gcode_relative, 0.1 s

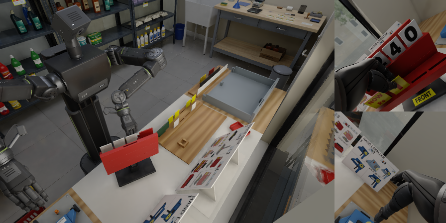R 551 -462 403, 0 0 -100, 100 0 0, 81, tips 13 -10 103, 18 89 104, 3 90 105, -11 90 102, -24 88 86. L 485 -77 192, 21 -11 -97, -90 36 -23, 0, tips 13 -32 105, 20 -44 106, 6 -44 106, -9 -36 47, -18 -35 43. Base. Camera 970 -412 937, -43 56 -70, 78 62 2

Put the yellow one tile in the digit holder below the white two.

T2 M100 (thumb) -1.1 5.1 1.4
T2 M100 (index) 0.6 -3.9 1.9
T2 M100 (middle) 0.1 -3.6 1.3
